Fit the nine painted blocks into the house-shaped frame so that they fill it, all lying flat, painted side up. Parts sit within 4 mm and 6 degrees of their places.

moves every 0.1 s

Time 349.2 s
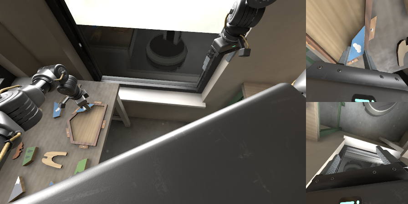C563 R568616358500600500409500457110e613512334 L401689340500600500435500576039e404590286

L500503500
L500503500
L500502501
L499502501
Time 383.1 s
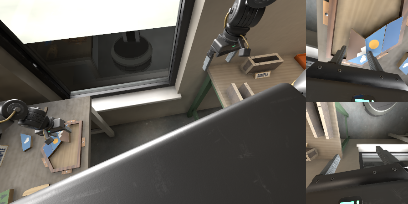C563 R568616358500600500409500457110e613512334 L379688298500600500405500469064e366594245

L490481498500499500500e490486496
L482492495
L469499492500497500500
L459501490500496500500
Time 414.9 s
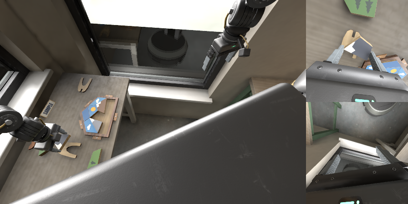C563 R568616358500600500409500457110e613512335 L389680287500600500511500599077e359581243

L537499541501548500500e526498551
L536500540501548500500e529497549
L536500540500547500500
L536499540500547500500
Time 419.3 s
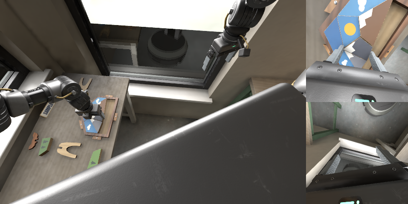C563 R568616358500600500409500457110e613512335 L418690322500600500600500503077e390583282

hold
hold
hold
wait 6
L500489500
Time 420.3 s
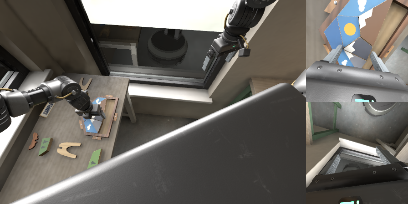C563 R568616358500600500409500457110e613512335 L418690322500600500600500503086e390583282

L498479499500500500473
L490482494
L481493487
L468500478500499500500
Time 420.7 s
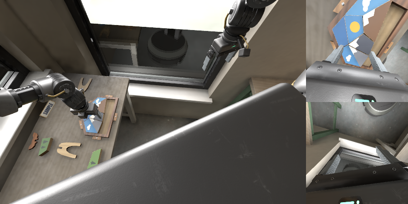C563 R568616358500600500409500457110e613512334 L416684321500600500600500503079e384579279

L457500471e465492473
L449500466500498500500
L445500464500498500500
L443500462500498500500
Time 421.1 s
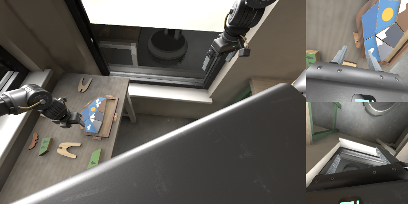C563 R568616358500600500409500457110e613512335 L395684306500600500600500505059e370576265

L444499463500498500500
L444499462500498500500
L445500463500498500500
L451500467
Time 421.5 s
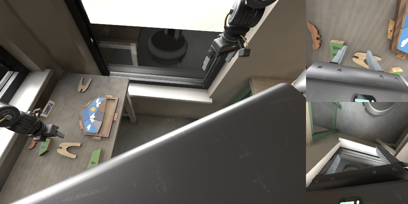C563 R568616358500600500409500457110e613512335 L373684290500600500600500508059e358573247

L459500473500499500500e486491473
L471499481
L482500489500499500500
L491502494
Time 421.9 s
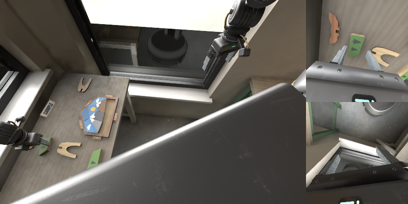C563 R568616358500600500409500457110e613512335 L360683281500600500600500509059e353570238

L497504498
L500504500
hold
hold
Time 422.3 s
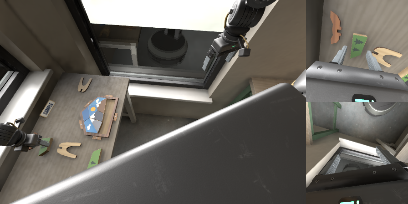C563 R568616358500600500409500457110e613512335 L359685281500600500600500509059e354571238

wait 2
L500505499
L500510498
L500512498
L500511499
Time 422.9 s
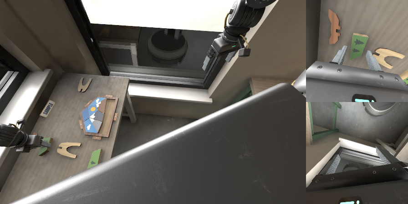C563 R568616358500600500409500457110e613512335 L359688280500600500600500509059e354573238

L501508499
L501504500
hold
hold
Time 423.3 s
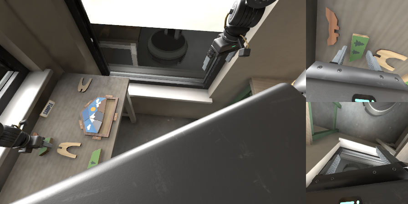C563 R568616358500600500409500457110e613512335 L359690280500600500600500509059e355574239

L500500500500500500469
hold
hold
hold
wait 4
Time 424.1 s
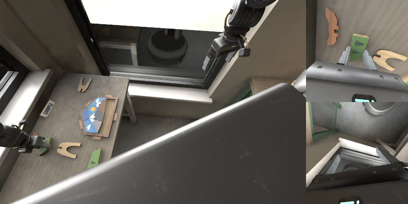C563 R568616358500600500409500457110e613512335 L359690280500600500600500509038e355574239

hold
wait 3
L500487500
L501475500500498500500
L507471503500492500500
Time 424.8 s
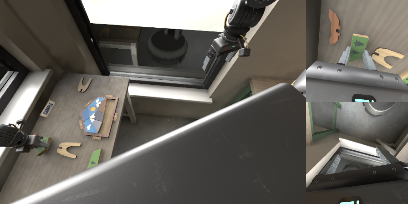C563 R568616358500600500409500457110e613512334 L359685280500600501599500510038e354571237

L515477505499484500500
L525486510499472500500
L533495513499463500500
L540499516500456500500e510512519
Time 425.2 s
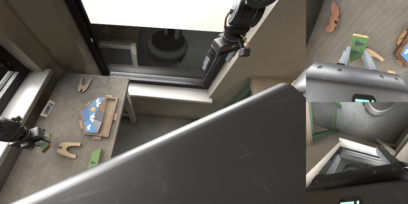C563 R568616358500600500409500457110e613512335 L369679284500600500589500545038e354570239

L543500516500452500500e512513521
L544500517500450500500e514514523
L544500517500450500500e516516523
L544500517500451500500e517516523
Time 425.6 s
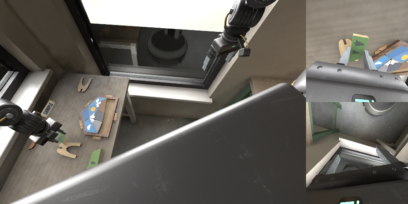C563 R568616358500600500409500457110e613512335 L386679291500600500541500591038e359576248

L545500517500450499500e520518524
L544500517500450499500e521517524
L544500517500450500500e524516526
L544500517500450500500
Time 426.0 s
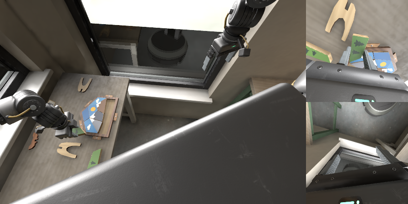C563 R568616358500600500409500457110e613512335 L404679299500600500471500596038e368583258

L544500517500450500500e528512528
L543500517499451500500e529505531
L542500516499452500500e531500532
L538502515500456500500e529503526
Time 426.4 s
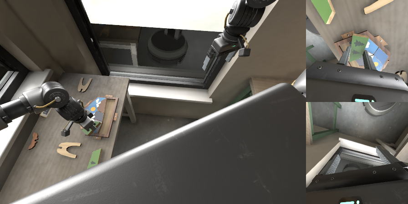C563 R568616358500600500409500457110e613512335 L422679306500600499416500555038e379586271

L531505512500464500500e525505519
L523506508500474500500e519502515
L515505506500483500500e513501510
L507505503500491500500e507502504
